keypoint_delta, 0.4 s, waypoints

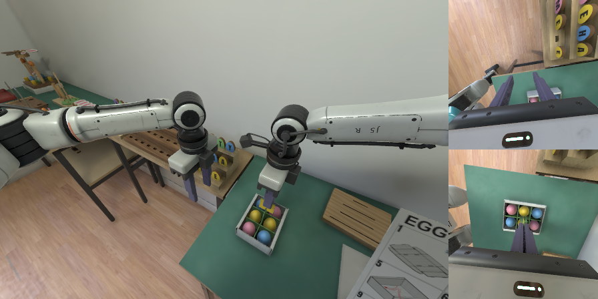R 127 431 277, 0 100 0, 54 0 84, 3. L -71 421 314, 0 100 0, 54 0 84, 54. Base. Camera 568, 0 65 76, 100 0 0

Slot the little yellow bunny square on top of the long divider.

R501509501498500496503500504 B500500500
